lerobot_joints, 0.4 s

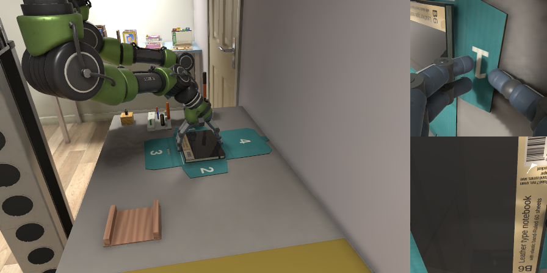R joints -37 -8 87 -35 -56 -118, 399 -42 17, -1 0 -100, -98 19 1, 126, tips 0 -75 145, 12 68 146, -12 68 146. L joints -1 0 79 3 -79 -101, 426 118 29, -13 -67 -73, 14 72 -68, 14, tips 0 18 146, 12 -13 147, -12 -13 147. Torso joints 778. Base. Camera 111 -756 453, 35 81 -47, 91 -41 -1
{"right_j1.pos": -37.4, "right_j2.pos": -7.7, "right_j3.pos": 86.5, "right_j4.pos": -35.1, "right_j5.pos": -55.5, "right_j6.pos": -117.7, "right_grip.pos": 100, "right_thumb_x.pos": 0.0, "right_thumb_y.pos": -75.1, "right_thumb_z.pos": 144.7, "right_index_x.pos": 11.5, "right_index_y.pos": 68.4, "right_index_z.pos": 146.3, "right_middle_x.pos": -11.5, "right_middle_y.pos": 68.4, "right_middle_z.pos": 146.3, "left_j1.pos": -0.6, "left_j2.pos": 0.0, "left_j3.pos": 78.5, "left_j4.pos": 3.1, "left_j5.pos": -79.1, "left_j6.pos": -101.2, "left_grip.pos": 11, "left_thumb_x.pos": 0.0, "left_thumb_y.pos": 18.2, "left_thumb_z.pos": 146.1, "left_index_x.pos": 11.5, "left_index_y.pos": -12.8, "left_index_z.pos": 146.7, "left_middle_x.pos": -11.5, "left_middle_y.pos": -12.8, "left_middle_z.pos": 146.7, "t1.pos": 778.4, "forward.pos": 0.0, "left.pos": 0.0, "turn_left.pos": 0.0}

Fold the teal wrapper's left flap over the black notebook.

{"right_j1.pos": -37.9, "right_j2.pos": -7.6, "right_j3.pos": 85.0, "right_j4.pos": -36.6, "right_j5.pos": -54.8, "right_j6.pos": -115.4, "right_grip.pos": 88, "right_thumb_x.pos": 0.0, "right_thumb_y.pos": -41.8, "right_thumb_z.pos": 152.4, "right_index_x.pos": 11.5, "right_index_y.pos": 41.7, "right_index_z.pos": 150.5, "right_middle_x.pos": -11.5, "right_middle_y.pos": 41.6, "right_middle_z.pos": 150.5, "left_j1.pos": -9.5, "left_j2.pos": -2.7, "left_j3.pos": 89.0, "left_j4.pos": -6.6, "left_j5.pos": -86.2, "left_j6.pos": -91.2, "left_grip.pos": 1, "left_thumb_x.pos": 0.0, "left_thumb_y.pos": 12.2, "left_thumb_z.pos": 145.3, "left_index_x.pos": 11.5, "left_index_y.pos": -13.1, "left_index_z.pos": 146.8, "left_middle_x.pos": -11.5, "left_middle_y.pos": -13.1, "left_middle_z.pos": 146.8, "t1.pos": 777.7, "forward.pos": 0.0, "left.pos": -0.1, "turn_left.pos": 0.0}
